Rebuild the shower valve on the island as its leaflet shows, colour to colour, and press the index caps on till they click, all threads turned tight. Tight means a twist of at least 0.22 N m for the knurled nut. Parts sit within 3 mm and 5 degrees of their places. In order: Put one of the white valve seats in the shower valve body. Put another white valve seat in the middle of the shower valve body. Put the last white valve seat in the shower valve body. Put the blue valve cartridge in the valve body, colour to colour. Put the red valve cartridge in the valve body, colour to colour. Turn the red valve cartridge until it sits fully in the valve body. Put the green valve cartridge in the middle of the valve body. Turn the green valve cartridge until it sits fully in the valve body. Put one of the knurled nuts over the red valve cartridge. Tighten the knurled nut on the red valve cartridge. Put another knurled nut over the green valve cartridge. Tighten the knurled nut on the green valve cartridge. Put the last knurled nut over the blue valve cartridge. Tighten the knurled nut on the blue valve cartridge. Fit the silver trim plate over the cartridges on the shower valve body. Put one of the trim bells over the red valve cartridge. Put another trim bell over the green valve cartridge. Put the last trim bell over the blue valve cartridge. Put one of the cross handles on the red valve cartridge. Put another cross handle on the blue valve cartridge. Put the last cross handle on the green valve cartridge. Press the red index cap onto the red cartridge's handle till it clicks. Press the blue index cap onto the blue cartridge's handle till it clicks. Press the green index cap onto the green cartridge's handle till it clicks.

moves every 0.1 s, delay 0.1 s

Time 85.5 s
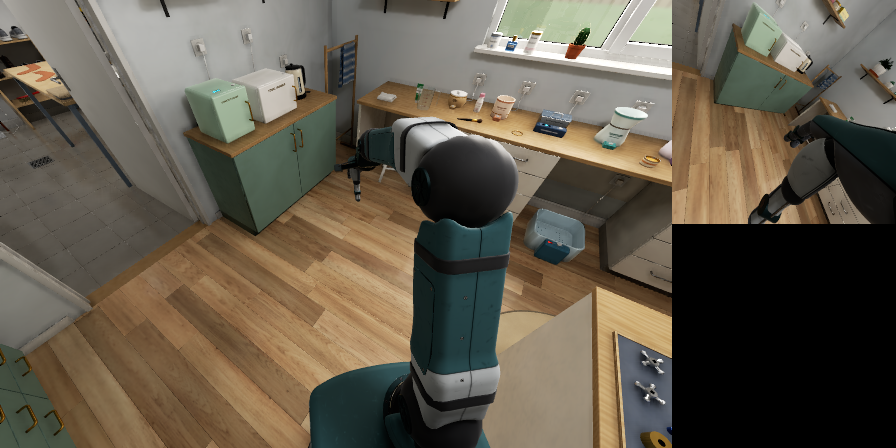C547 R516628408500600500486500599096t515488623i521606624m504606625e535542299 E493547

B571496447
B570496449
B567496451
B565496452
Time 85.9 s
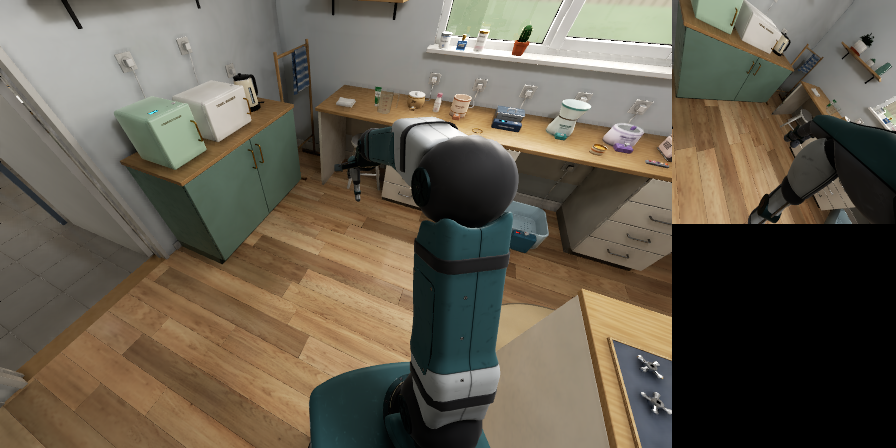C547 R515628408500600500486500599096t515488623i521606624m504606625e535542299 E493547

B563497455
B560497458
B556497458
B552497462
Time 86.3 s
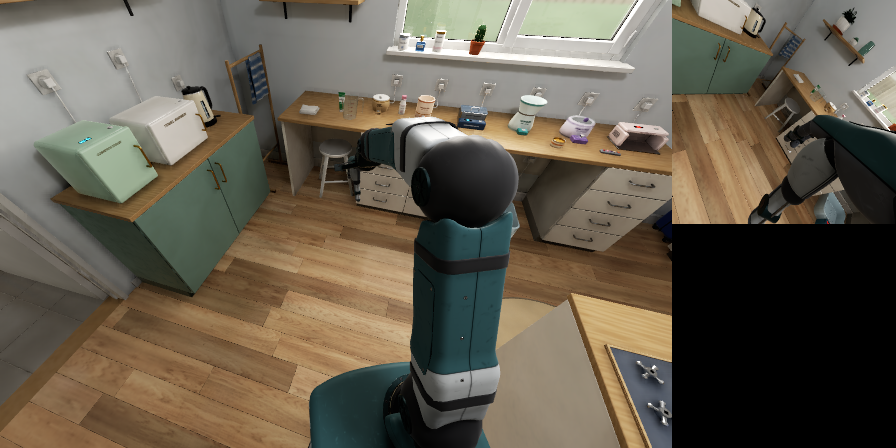C547 R516628407500600500486500599096t515488623i521606624m504606625e535542298 E493547

B549498466
B545498470
B540498472
B536499475
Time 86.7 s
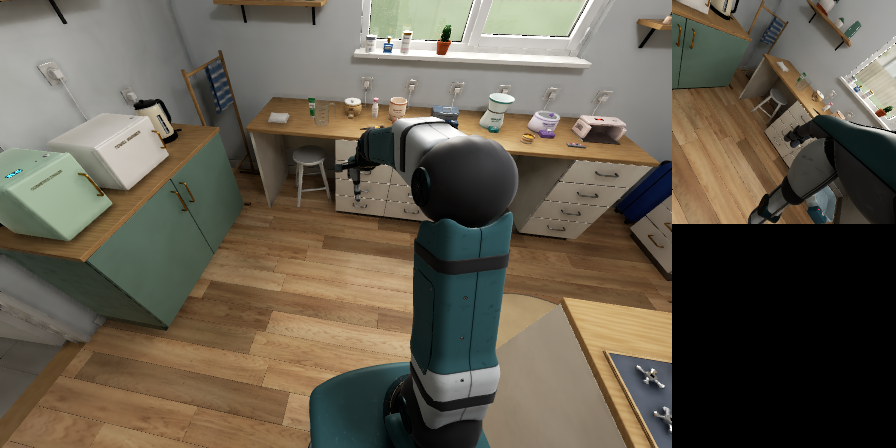C547 R515628408500600500486500599096t515488623i521606624m504606625e535542298 E493547

R500500499 B532499480
B527499483
R499500499 B522499487
B517499491
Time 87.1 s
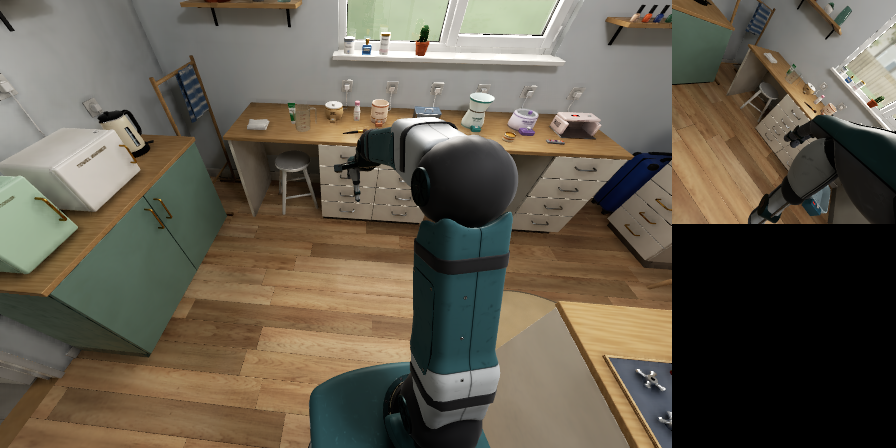C547 R515628407500600500486500599096t515488623i521606624m504606625e535542298 E493547

B512500494
B506500496
B503500497
B504500495
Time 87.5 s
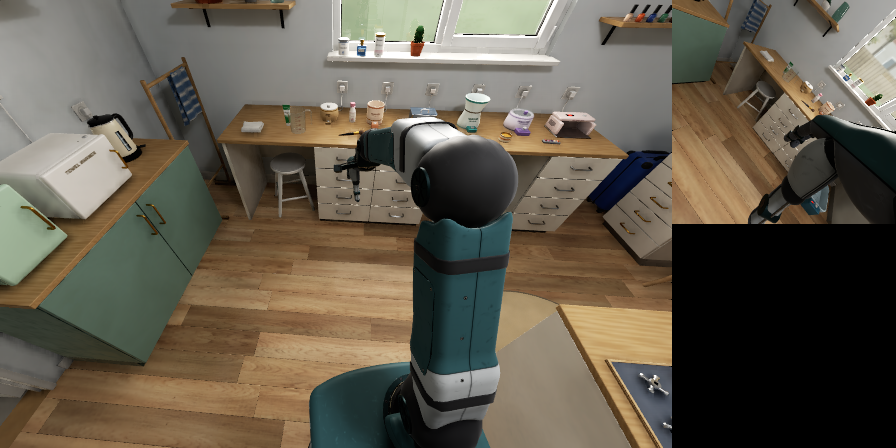C547 R515628408500600500486500599096t515488623i521606624m504606625e535542299 E493547

B508500491
B513499488
B519499486
R500500501 B525499485
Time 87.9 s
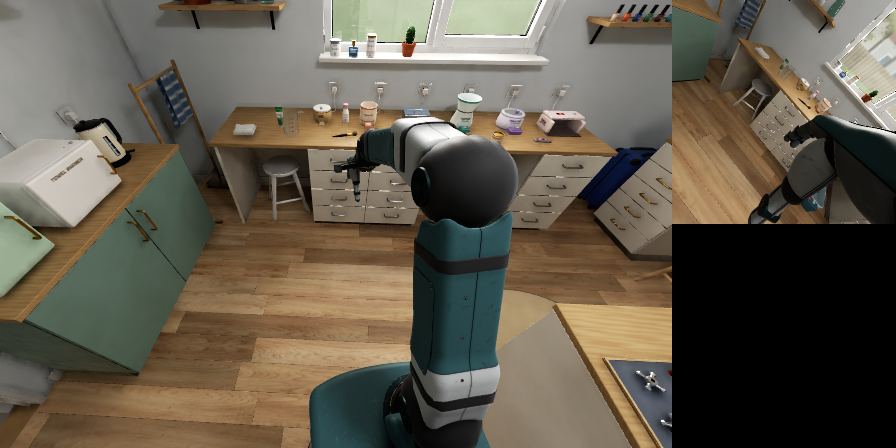C547 R515628408500600500486500599096t515488623i521606624m504606625e535542299 E493547

B529499483
B534499479
R501500500 B539499476
B543499472
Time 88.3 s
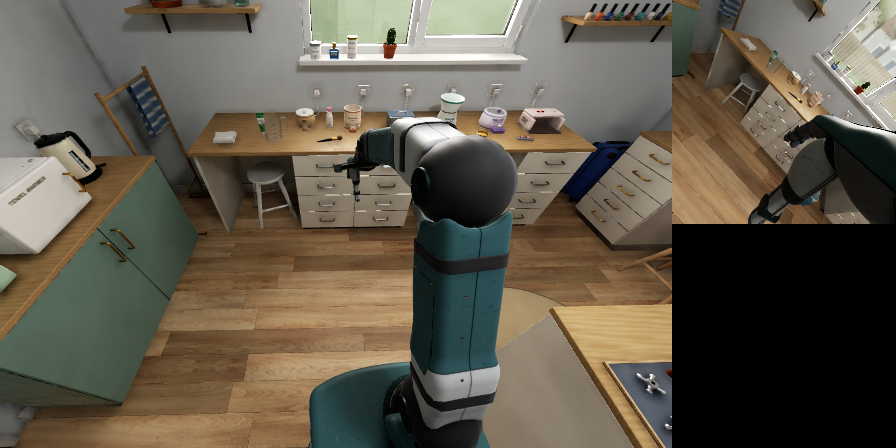C547 R515628408500600500486500599096t515488623i521606624m504606625e535542299 E493547

R501501501 B547499468
B551499465
B554499462
B557498458
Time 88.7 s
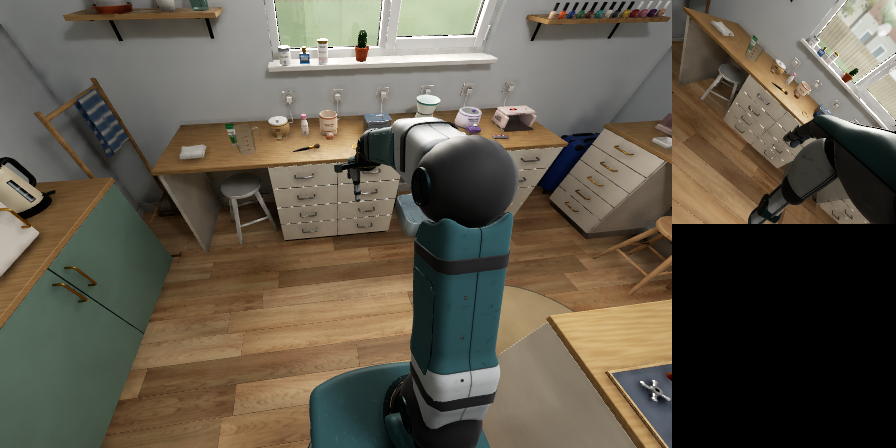C547 R515628408500600500486500599096t515488623i521606624m504606625e535542295 E493547

B561498455
R501500501 B564498454
B567498451
B569497447
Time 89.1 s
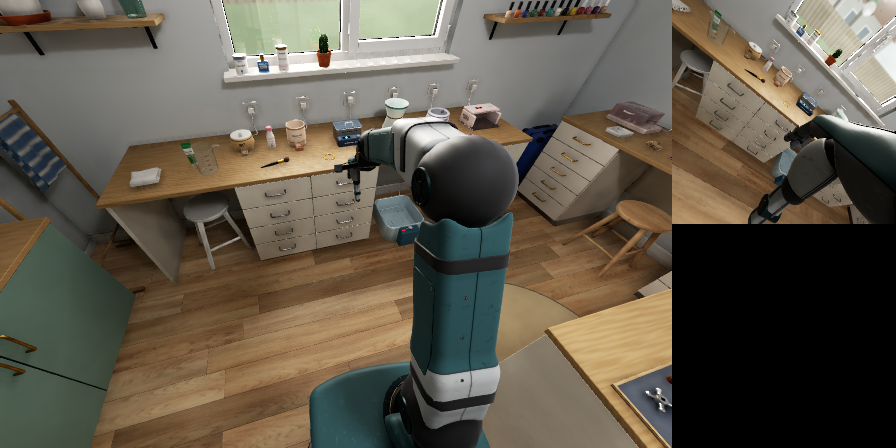C547 R516628408500600500486500599096t515488623i521606624m504606625e535542299 E493547

B570497446
B571497446
B573496445
B573496444
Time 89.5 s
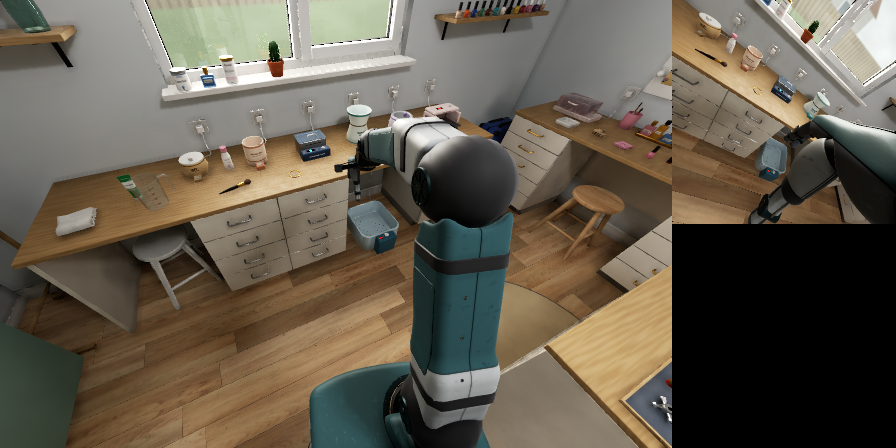C547 R516628408500600500486500599096t515488623i521606624m504606625e535542299 E493547

B574496445
R501500500 B573496446
B573496445
B573496446
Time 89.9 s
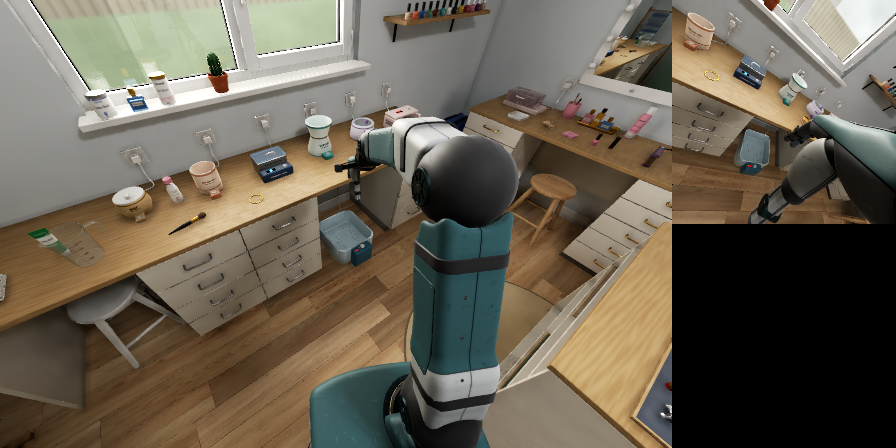C547 R516628408500600500486500599096t515488623i521606624m504606625e535542299 E493547

B572496447
B569496449
B567497450
B566497452
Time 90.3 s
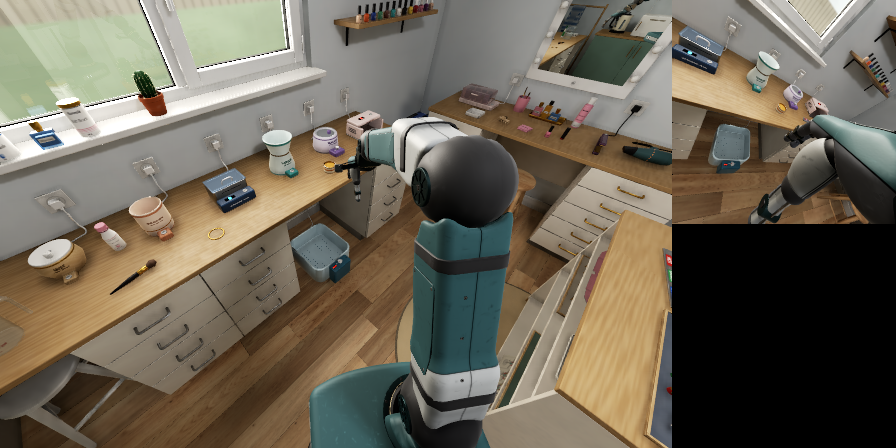C547 R515628408500600500486500599096t515488623i521606624m504606625e535542295 E493547

B563497453
B560497456
B557497459
B554498463
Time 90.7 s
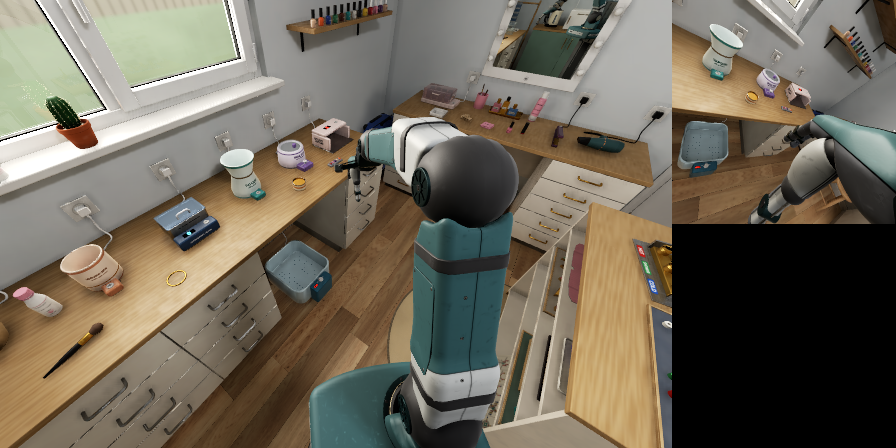C547 R516628408500600500486500599096t515488623i521606624m504606625e535542299 E493547

B550498467
B546498470
R500499499 B541498473
B536498476
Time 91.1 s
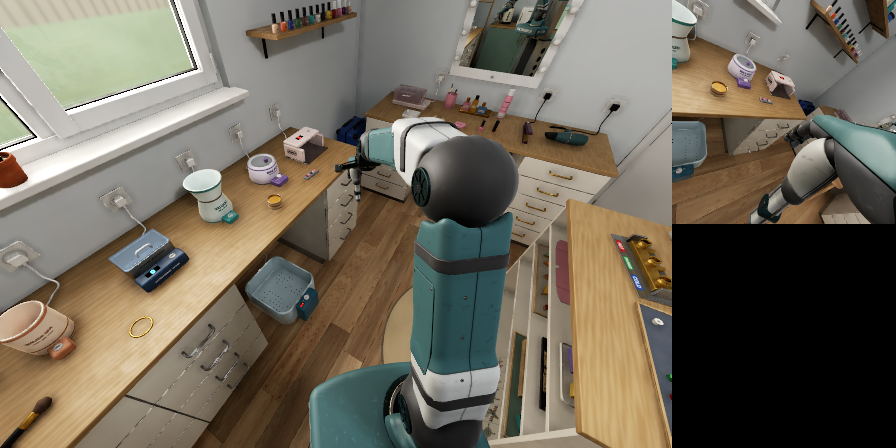C547 R515628407500600500486500599096t515488623i521606624m504606625e535542296 E493547

B532499480
B527499484
R500500499 B523499486
B518499488
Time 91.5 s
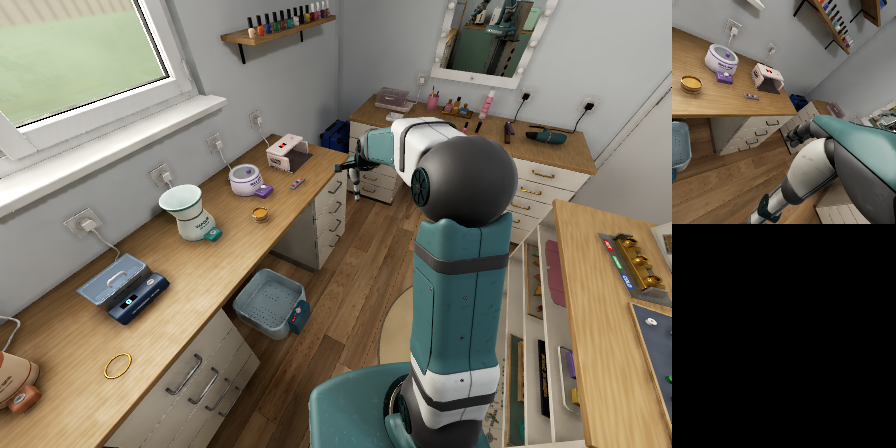C547 R518627408501600501486500599096t515488623i521606624m504606625e543541301 E493547

B513499493
B507499497
hold
hold
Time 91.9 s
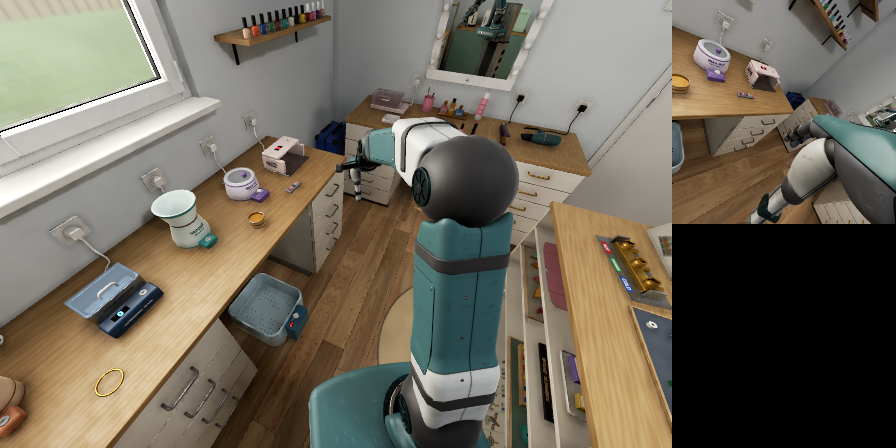C547 R519627408501600500487500599096t515488623i521606624m504606625e544541300 E493547

hold
hold
hold
hold
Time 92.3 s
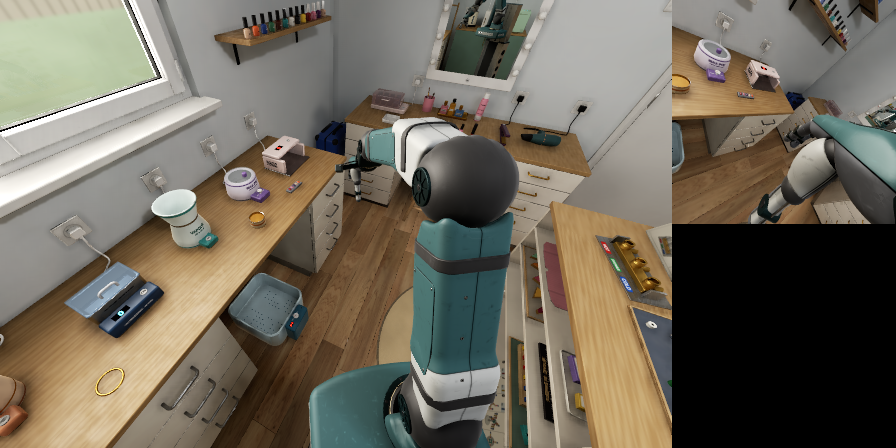C547 R519627408501600500487500599096t515488623i521606624m504606625e544542300 E493547

hold
hold
hold
hold
B500500500 E497499
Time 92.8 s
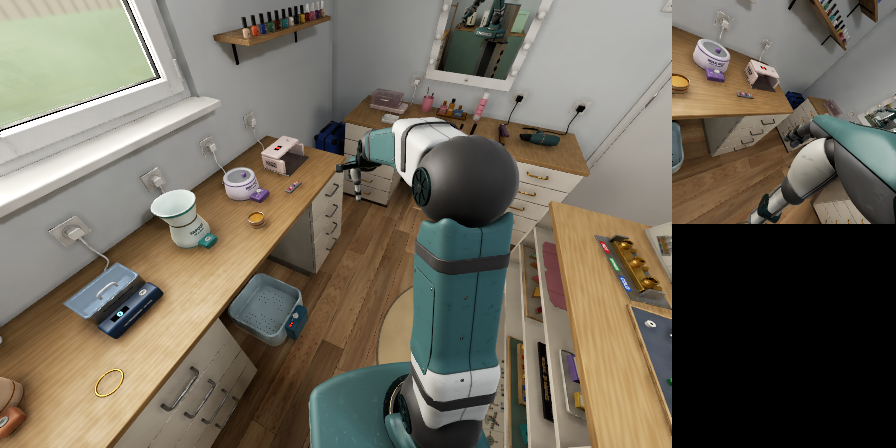C547 R519627408501600500487500599096t515488623i521606624m504606625e544542300 E492547

E481497
E454493
E422488
E392483
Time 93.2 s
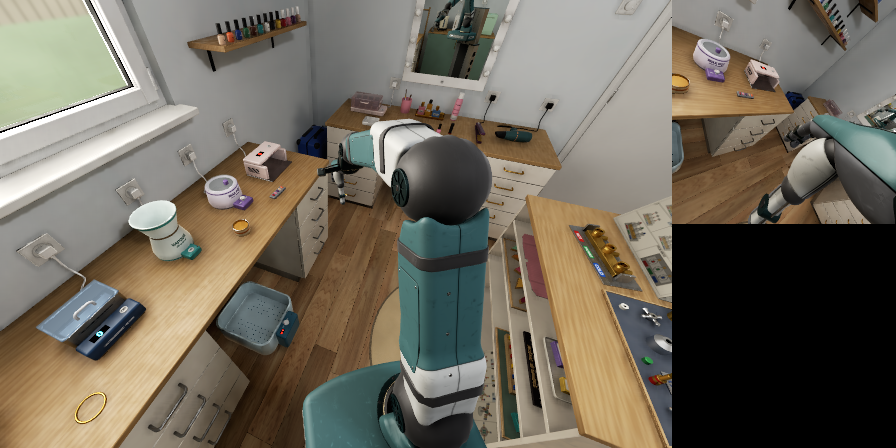C545 R489628408501600501471500596096t515488623i521606624m504606625e531542305 E483545

E369480
E353477
E348477
E354477
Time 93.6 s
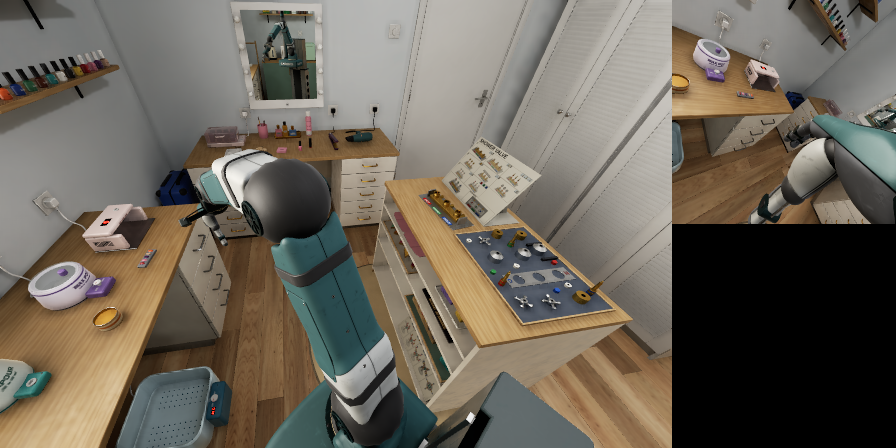C539 R387631367501600501422500563096t515488623i521606624m504606625e480545306 E449540

E370480
E395484
E427489
hold
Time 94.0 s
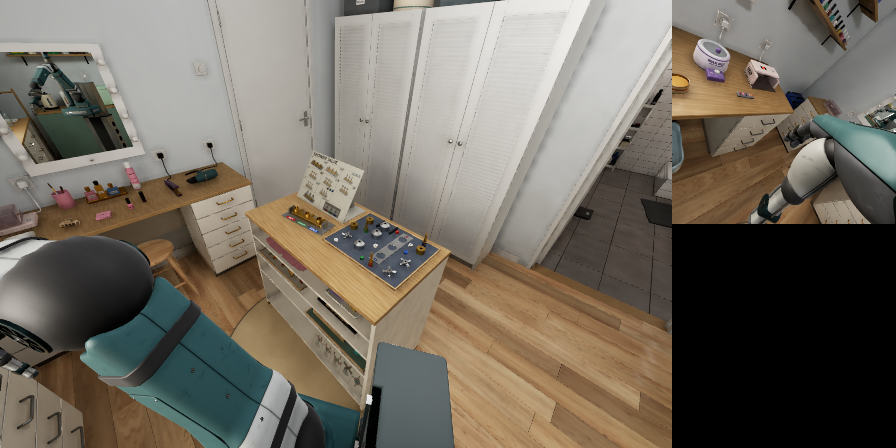C535 R332633294500600501402500518096t515488623i521606624m504606625e442547285 E420535

hold
hold
hold
hold
hold
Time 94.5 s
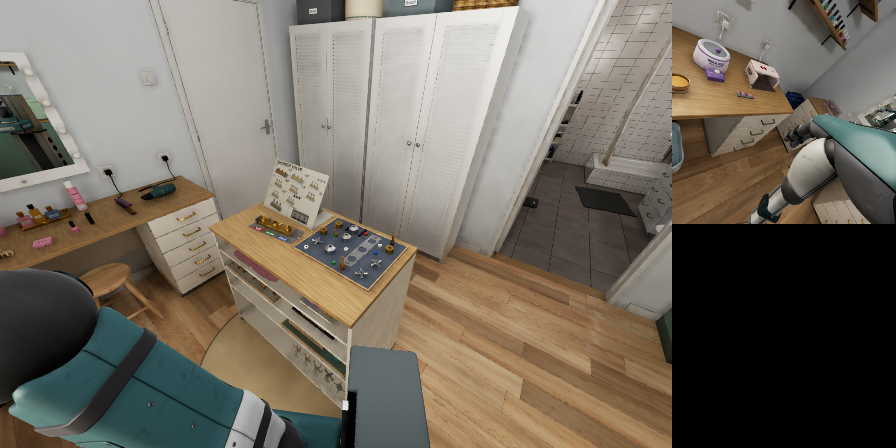C534 R328633283500600501401500512096t515488623i521606624m504606625e439548281 E417535

hold
B501500499
B503500495
B506500488
B510500481
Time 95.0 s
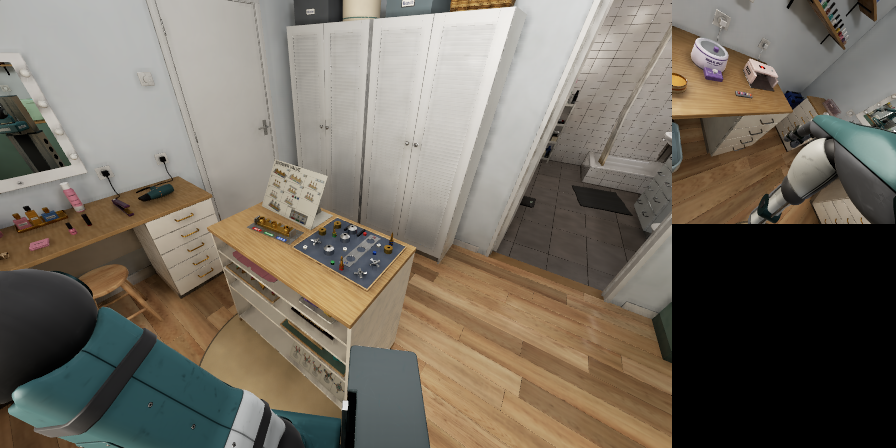C534 R328633284500600502401500512096t515488623i521606624m504606625e438548282 E417535

B513500475
R502502525 B517500469
B520499462
R501501524 B523499456
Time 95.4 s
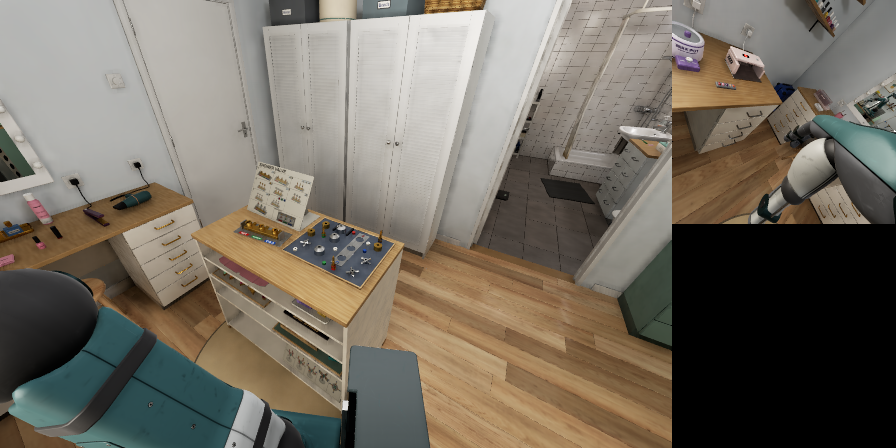C534 R328633284500600502401500512096t515488623i521606624m504606625e438548283 E417535

B526499452
B529499446
B532499439
R502501524 B534498433
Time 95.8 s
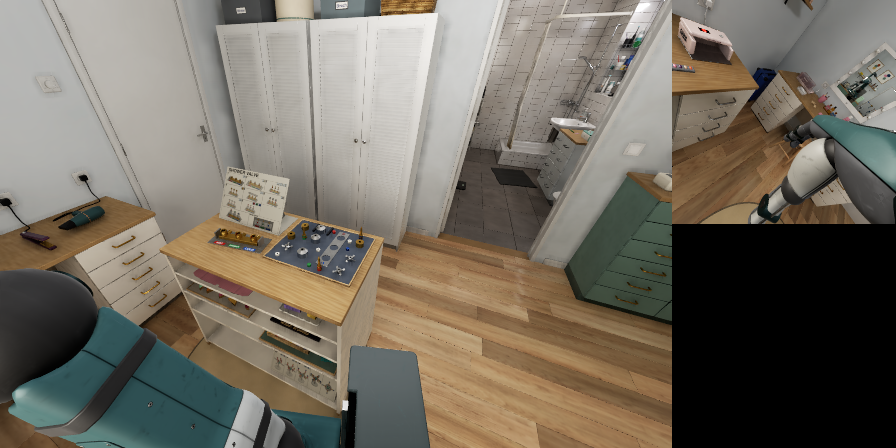C534 R328633284500600502401500512096t515488623i521606624m504606625e438548283 E417535

B535498429
B537498426
R503501524 B539497422
B540497419
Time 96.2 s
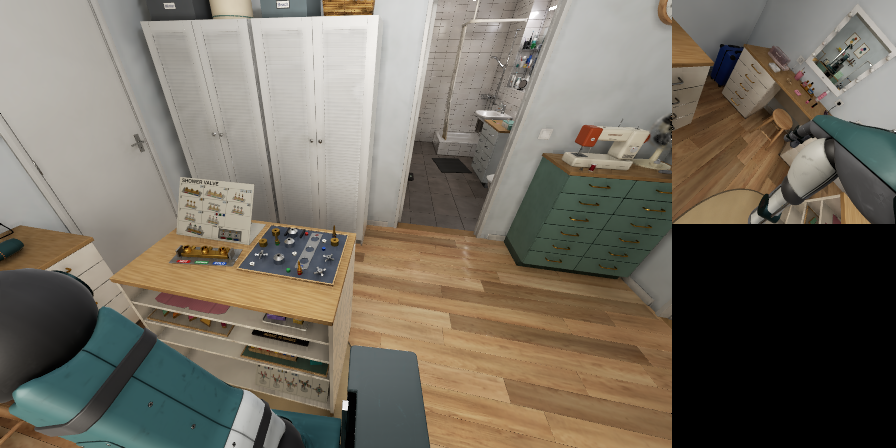C534 R328633285500600502401500512096t515488623i521606624m504606625e441548281 E417535

B540497419
B540497418
B541497417
B541497418
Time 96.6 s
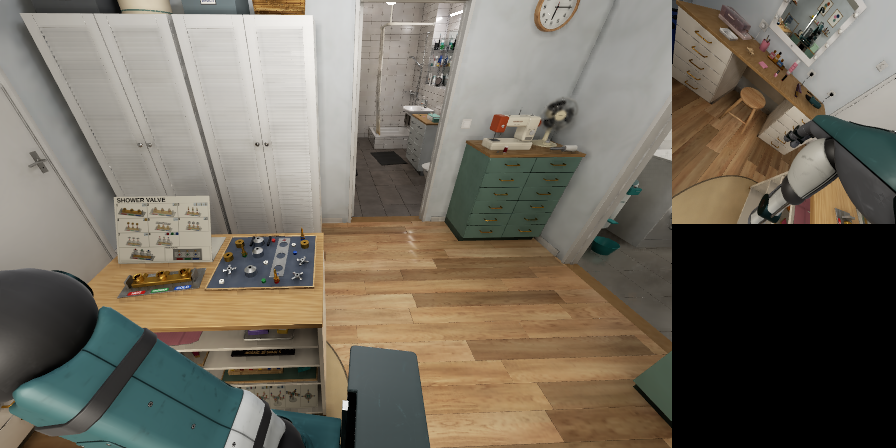C534 R327633284500600502401500512096t515488623i521606624m504606625e436548282 E417535

R496505523498499500500 B541496414
B540496419
B539497424
B536497430
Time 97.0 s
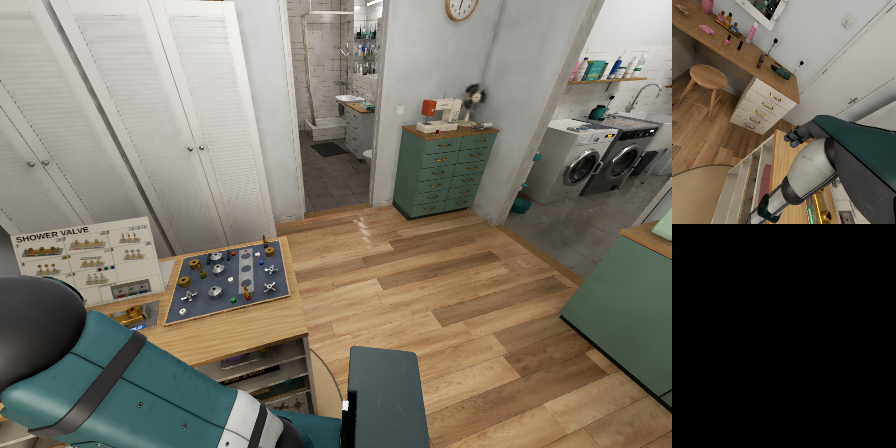C535 R322634282500600500401500511096t515488623i521606624m504606625e428550275 E417535

B534497431
R495504505 B533497434
B530498440
B527498446
